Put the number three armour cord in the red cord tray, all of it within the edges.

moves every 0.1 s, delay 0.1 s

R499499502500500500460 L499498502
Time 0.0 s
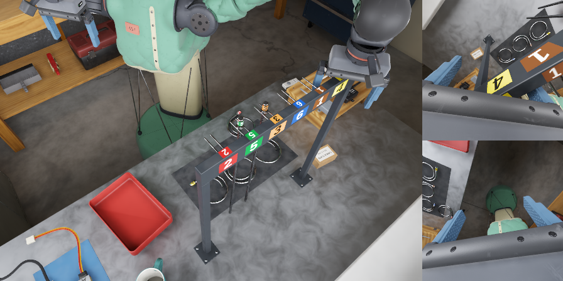C554 R410632430500600500405500530110e299598488 L575632370500600500405500530110e604597493

R502498500499499500460
R506497497498498499460
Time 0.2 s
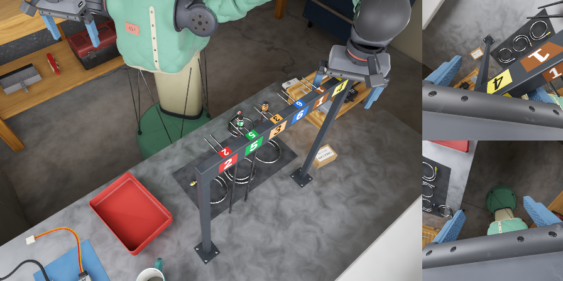C554 R411632429500600500404500529098e300598487 L575632371500600500405500530110e604597493

R515496492496497499460
R524494486493495499469
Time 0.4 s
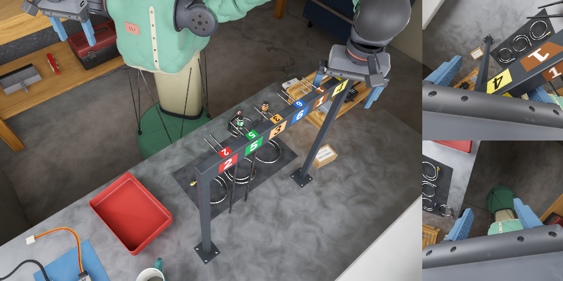C554 R412631428501600498404501528065e300598487 L575632371500600500405500530110e604597493

R535493481490493498500e527494481
R542491477488491497500e532493479
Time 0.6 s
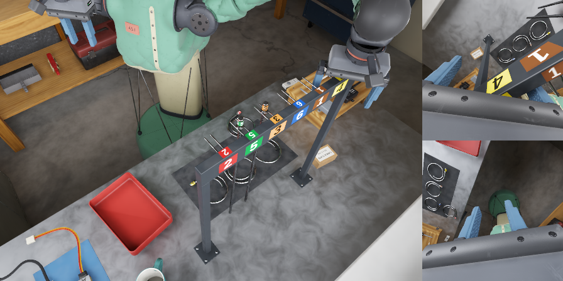C554 R421630423502600490403504522045e307596482 L575632370500600500405500530110e604597493

R546489475487490497500e535494478
R548488473486489497500e537496477
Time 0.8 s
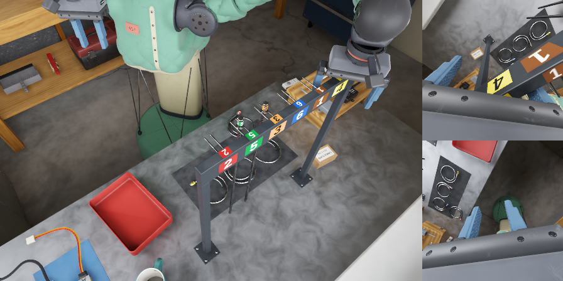C554 R431628416505598482401507514045e314594478 L575632370500600500405500530110e604597493

R548488473486490497500e537497478
R548488473486490497500e538498478
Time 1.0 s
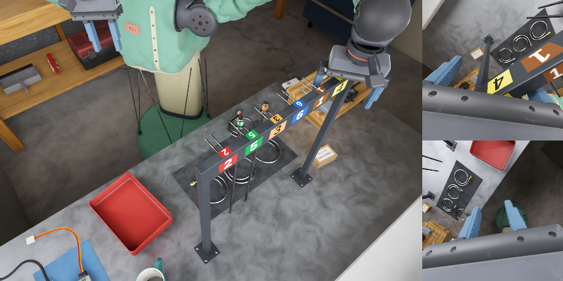C554 R441626410508596473401510506045e321593474 L575632370500600500405500530110e604597493

R549488473486489497500e538500478
R550488473485489497500e538501479
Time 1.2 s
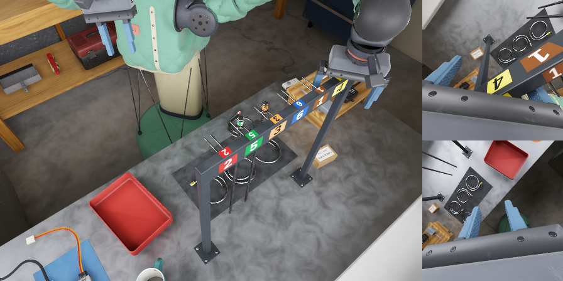C554 R449624405510594466401511499045e325592472 L575632370500600500405500530110e603597493

R549487473485489497500e538502481
R550487473486489497500e539503481
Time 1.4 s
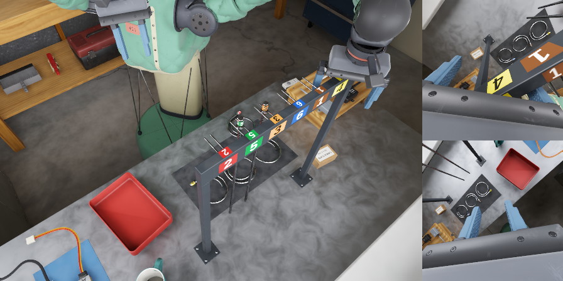C554 R462621397516588456401512488045e336591466 L575632370500600500405500530110e603597493

R550487473486489496500e538505481
R550487473486490496500
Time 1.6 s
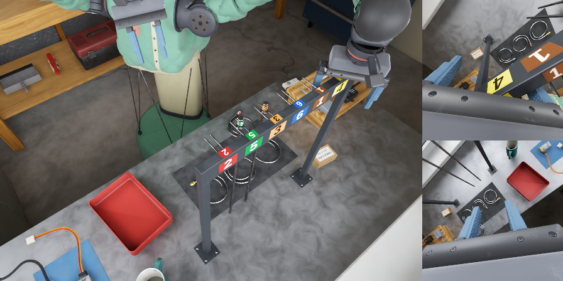C554 R470619392520585451403512481045e339591465 L575632371500600500405500530110e603597493

R548487474486490497500
R549486474485489497500
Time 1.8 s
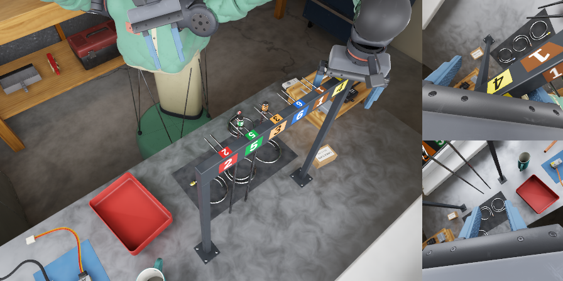C554 R483617384527578443405511471045e350592460 L575632370500600500405500530110e603597493

R550486474485489496500
R549487474485489496500
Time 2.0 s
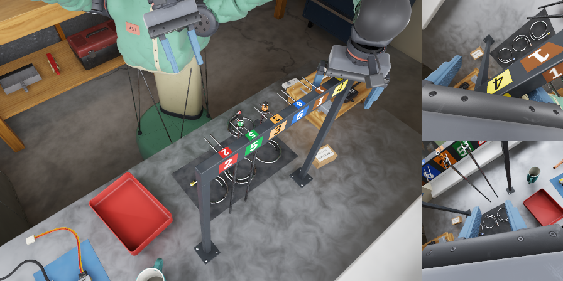C554 R491614380531573439407510464045e354593458 L575632370500600500405500530110e603597493

R549488473485489497500e542513485
R548489473486490497500e542514486
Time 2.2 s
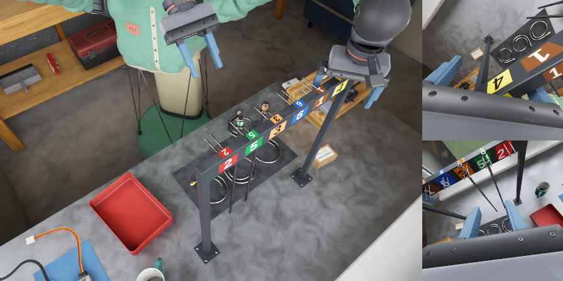C554 R502612373538566435411507456045e361595455 L575632370500600500405500530110e603597493

R544490476487491497500e539516486
R537492479489492497500e535517487
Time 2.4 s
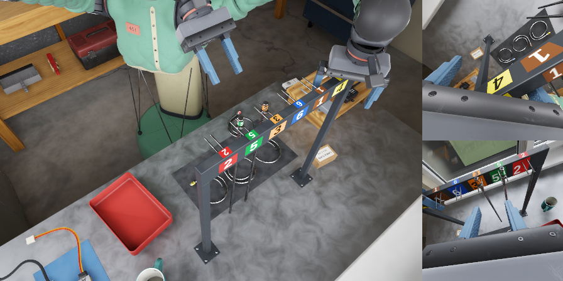C554 R514610365545557431415503447045e373598451 L575632370500600500405500530110e603597493

R525495485492494497500
R515498490494496498500
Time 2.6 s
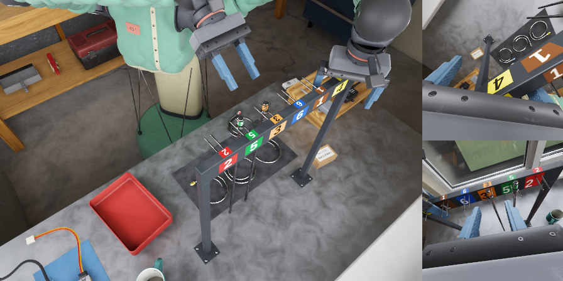C554 R519610362548554430417501444045e376599450 L575632370500600500405500530110e603597493

R506498496496498499500
R502498500
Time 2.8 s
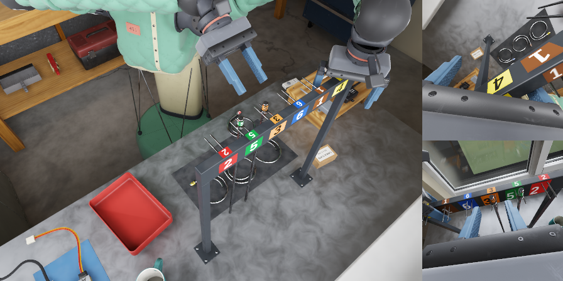C554 R522610360550551430418500442045e378601449 L575632370500600500405500530110e603597493

hold
hold
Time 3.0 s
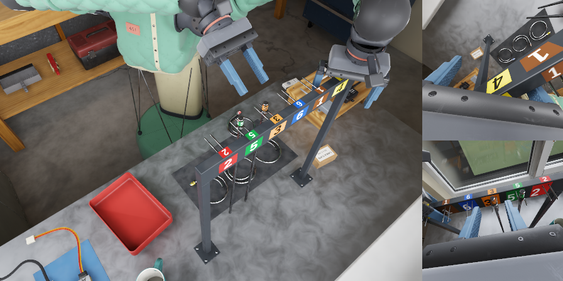C554 R522609360550550429419500442045e379601449 L575632371500600500405500530110e603597493

hold
hold
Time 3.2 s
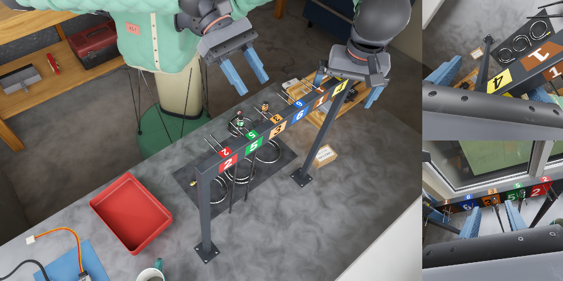C554 R522610360550550429419500442045e379601449 L575632371500600500405500530110e603597493

hold
R497497503
hold
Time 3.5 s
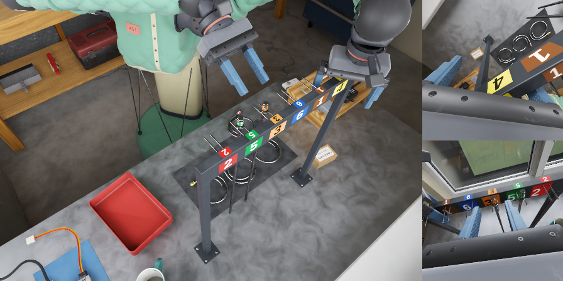C554 R522610360550550429419500442045e379601449 L575632370500600500405500530110e603597493

L499498502
hold
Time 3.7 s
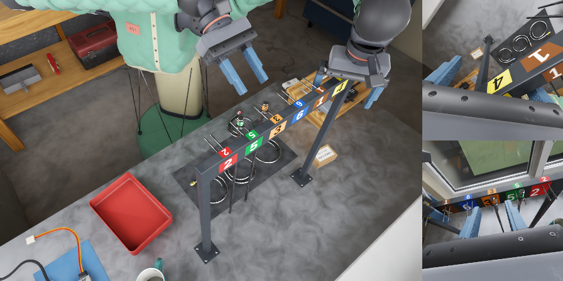C554 R522609360550550429419500442045e378601449 L575632370500600500405500530110e603597493

hold
R501500500500500500487
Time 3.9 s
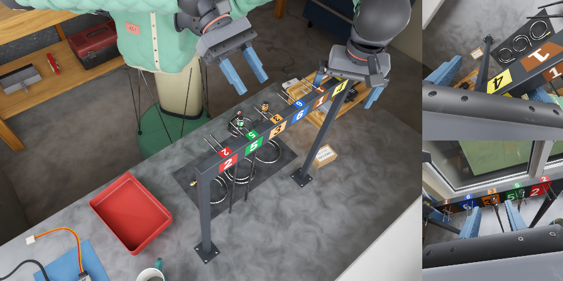C554 R522609360550550429419500442045e378601449 L575632371500600500405500530110e603597493

R503502497
R506505492
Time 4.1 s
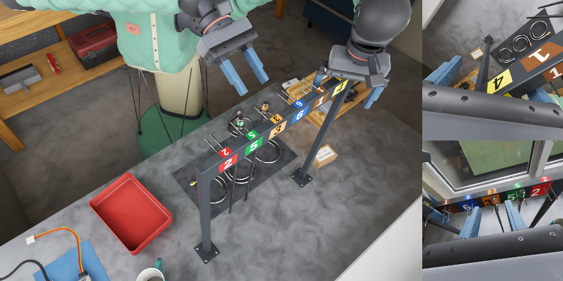C554 R523610359550550430419500442044e379601449 L575632371500600500405500530110e603597493

R508508488
R510510487500499500500
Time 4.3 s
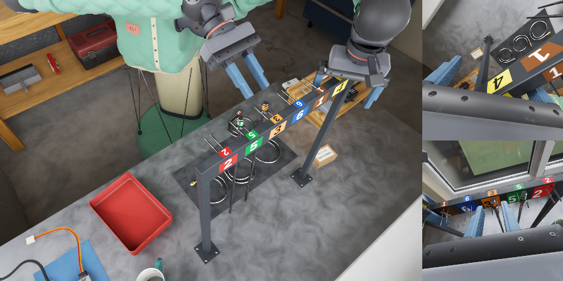C554 R524611357550550430419500442032e381602448 L575632371500600500405500530110e603597493

R511510488
R507506491
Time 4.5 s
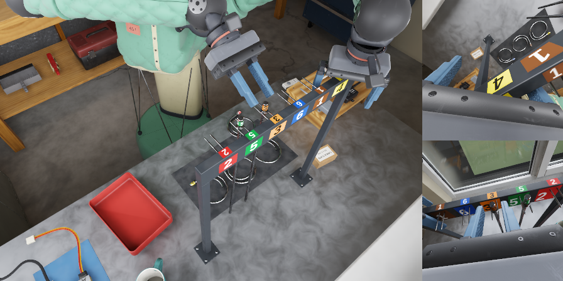C554 R527614354551550430419500441032e384605446 L575632370500600500405500530110e603597493

R503502496
R501500500
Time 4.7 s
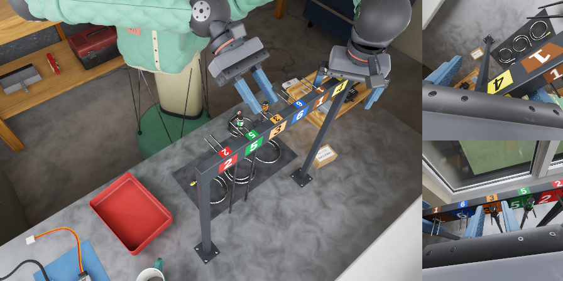C554 R528616351551550430419500441032e386607446 L575632370500600500405500530110e603597493

hold
hold
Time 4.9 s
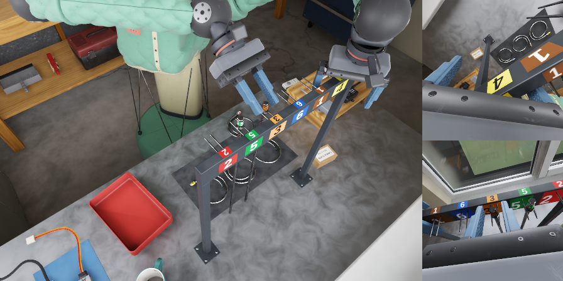C554 R529616351551550430419500441032e387607445 L575632371500600500405500530110e603597493

R499498501500500499468
hold
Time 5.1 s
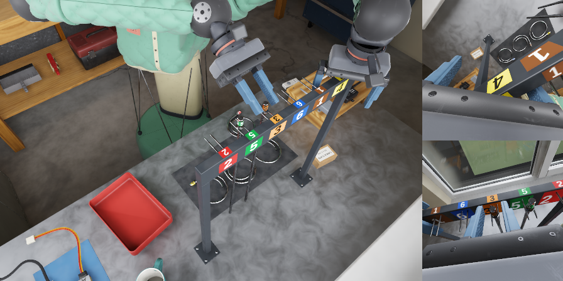C554 R528616351551550430419500441032e387607445 L575632371500600500405500530110e603597493

hold
hold
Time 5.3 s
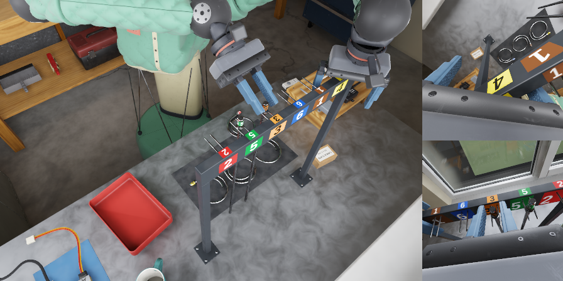C554 R529616351551550430419501441016e387607445 L575632370500600500405500530110e603597493

hold
hold
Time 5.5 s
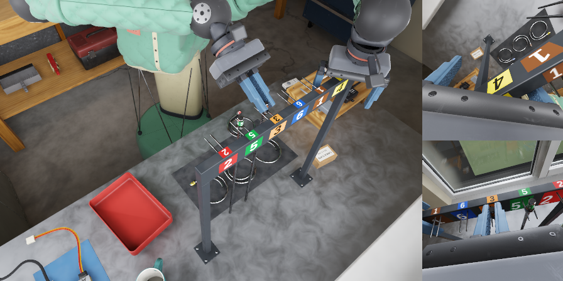C554 R529616351551550430419500441010e387607445 L575632371500600500405500530110e603597493

hold
hold
hold
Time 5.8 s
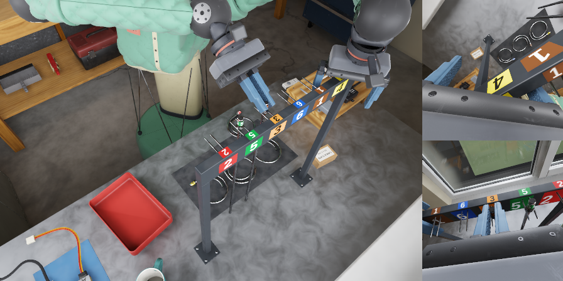C554 R529616351551550430419500441010e387607445 L575632370500600500405500530110e603597493

hold
R497496504
R495494506
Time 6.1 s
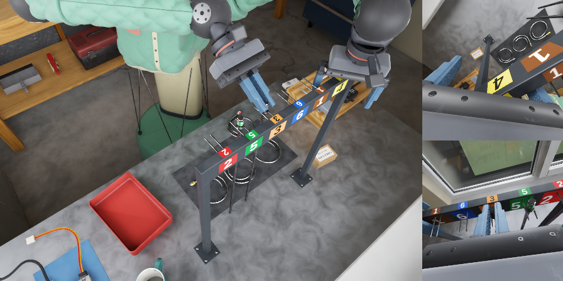C554 R529616351551550430419501441010e387607445 L575632370500600500405500530110e603597493

R493494509
R491496513
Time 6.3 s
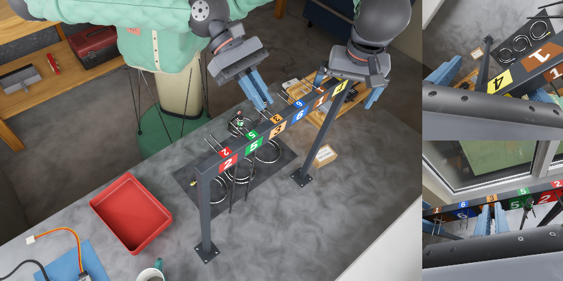C554 R527615353551550430419501441010e385606446 L575632370500600500405500530110e603597493

R487497516
R484497518
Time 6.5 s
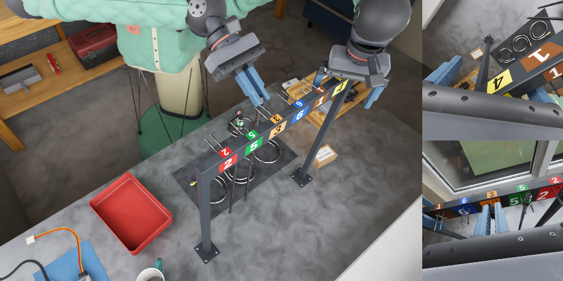C554 R526615355551550430419500441010e383605446 L575632371500600500405500530110e603597493

R480498518500502500500
R475498517500505500500
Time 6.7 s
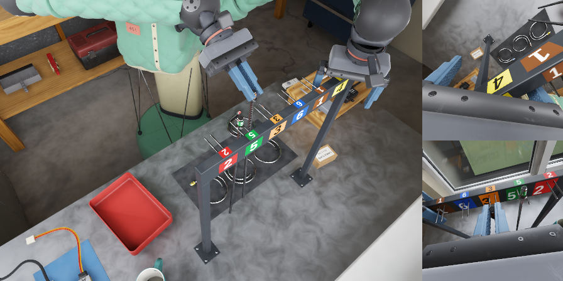C554 R521614359551550429418500442010e377603448 L575632371500600500405500530110e603597493

R470498516500506501500
R466498515500505501500
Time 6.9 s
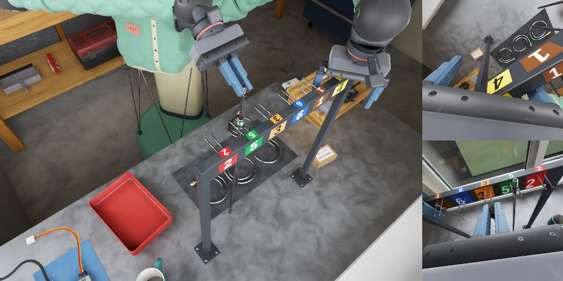C554 R517614362548549428417500445010e374601449 L575632370500600500405500530110e603597493

R461499514500505500500
R457499512501505500500
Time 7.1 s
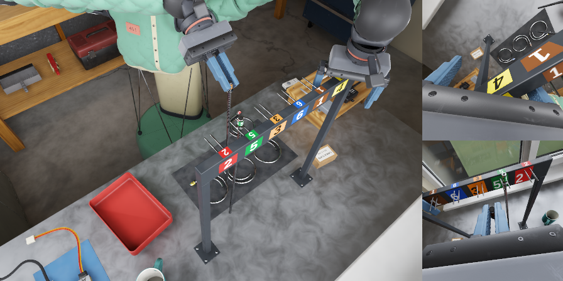C554 R509614365545549426415500448010e368599451 L575632371500600500405500530110e603597493

R453499509501506500500
R452499505500506500500
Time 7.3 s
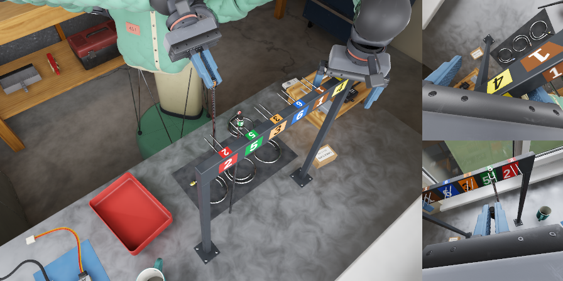C554 R497614368541550424412500453010e356597455 L575632370500600500405500530110e603597493

R451499501500506500500e470499508
R450498497500505501500
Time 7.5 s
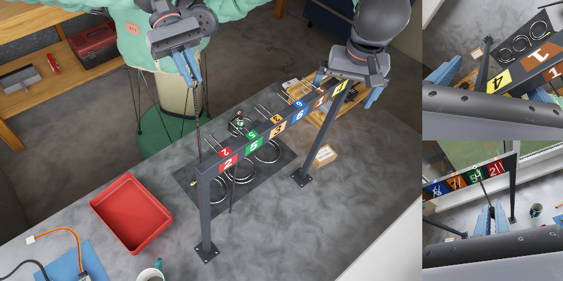C554 R489615368539549422410500455010e352597456 L575632371500600500405500530110e603597493

R449498495500505501500
R448499493500506500500
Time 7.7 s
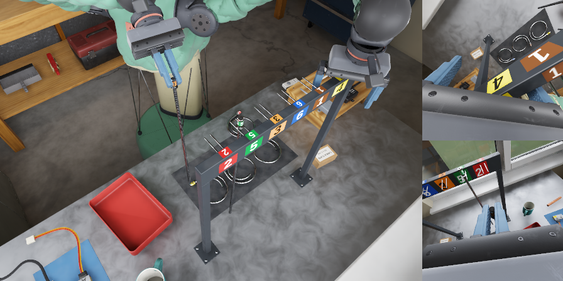C554 R479614368536550421409500459010e344596459 L575632371500600500405500530110e604597493

R447499492500506500500
R447498492500505500500
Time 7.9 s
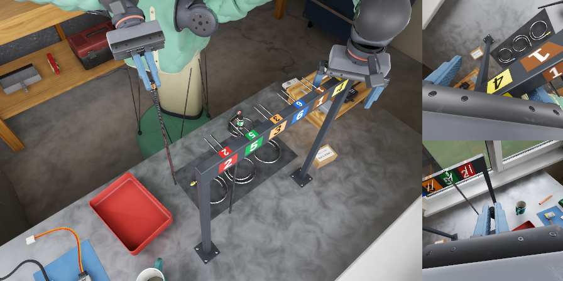C554 R464615365531550419407500464010e332597463 L575632370500600500405500530110e604597493

R449498493500505500500
R449498493500506500500e474506510
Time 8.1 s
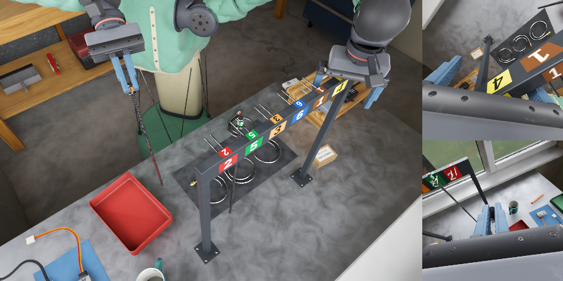C554 R456615364529550418406500466010e328598465 L575632370500600500405500530110e604597493

R453499494500506500500e478504510
R455499494500506500500
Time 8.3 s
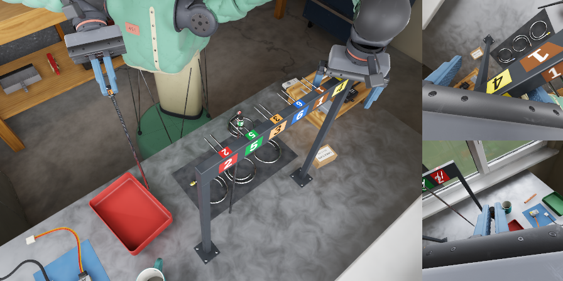C554 R443615363525550417404500471010e318599470 L575632370500600500405500530110e604597493

R460498495500505500500
R464498495500505500500
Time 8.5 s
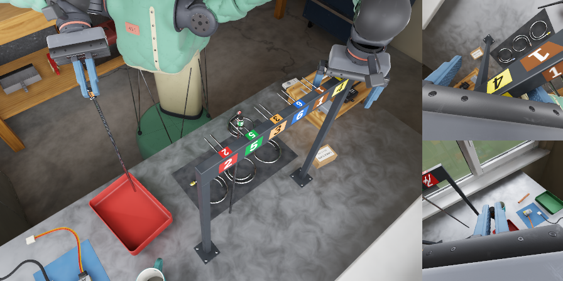C554 R436615362522550416403500474010e316599471 L575632371500600500405500530110e604597493

R470499496500506501500
R474499497500506501500
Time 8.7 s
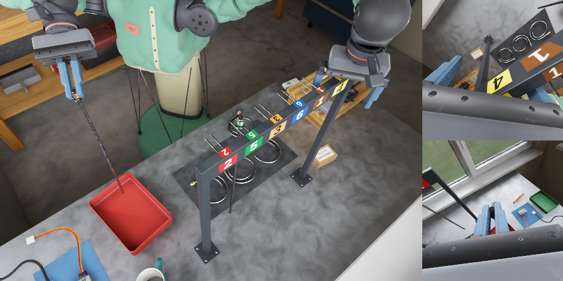C554 R429615360519550415402500478010e312601474 L575632370500600500405500530110e604597493

R479498499500506500500
R483498499500506500500
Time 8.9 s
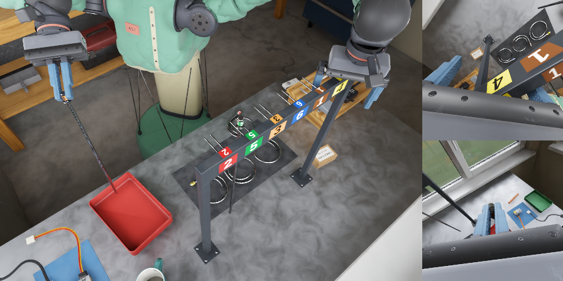C554 R423615360514550415401500483010e309601476 L575632370500600500405500530110e604597493

R488498500500506500500
R492499500500505500500
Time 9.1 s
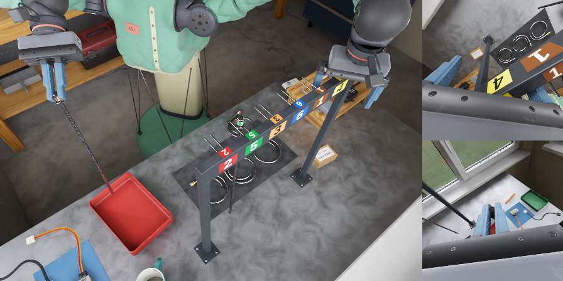C554 R421615359511550414401499486010e309600476 L575632371500600500405500530110e604597493

R496499501
R498499501500501500500
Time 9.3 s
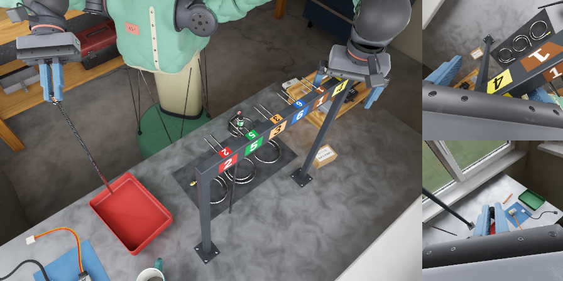C554 R420615359509550414401499490010e309600476 L575632371500600500405500530110e604597493

hold
hold
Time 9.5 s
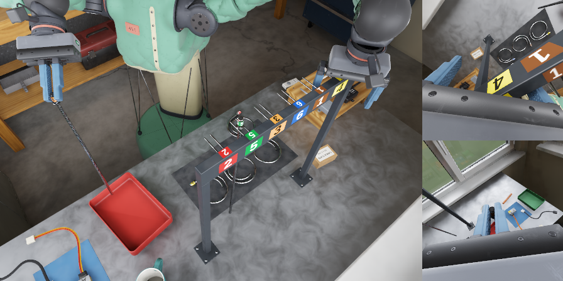C554 R420615359508550414400499490010e309600476 L575632370500600500405500530110e604597493

hold
hold
